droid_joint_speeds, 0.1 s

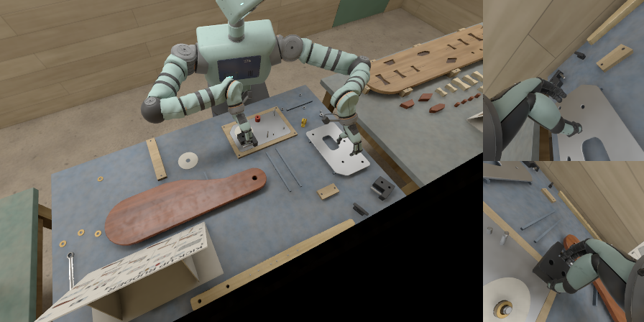R joints 94 46 -72 134 90 -111 129, 406 -21 85, -1 0 -100, 97 26 -1, 40, tips 13 13 105, 18 64 105, 4 65 105. L joints 52 77 -29 113 86 -108 104, 540 365 90, 0 0 -100, -88 -48 0, 55, tips 13 -5 105, 18 -73 106, 3 -73 106. Torso joints 192. Base. Camera 984 -110 845, -52 6 -85, 16 99 -3

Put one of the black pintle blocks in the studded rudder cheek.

[-0.07, -0.04, -0.05, -0.01, -0.11, 0.01, 0.01, 0.70, 0.000, 0.000, 0.000, 0.000, 0.000, 0.000, 0.000, 0.000, 0.000, 0.00, 0.00, 0.00, 0.00, 0.00, 0.00, 0.00, 0.31, 0.000, 0.000, 0.000, 0.000, 0.000, 0.000, 0.000, 0.000, 0.000, 0.000, 0.000, 0.000, 0.00]
